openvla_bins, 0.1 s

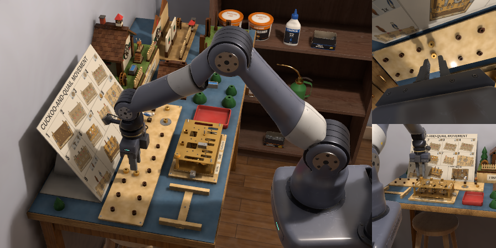R -152 116 1544, 0 75 66, 20 -65 74, 24. Camera 1160, 0 -76 -65

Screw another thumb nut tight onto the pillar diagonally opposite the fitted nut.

128 129 129 128 128 128 55
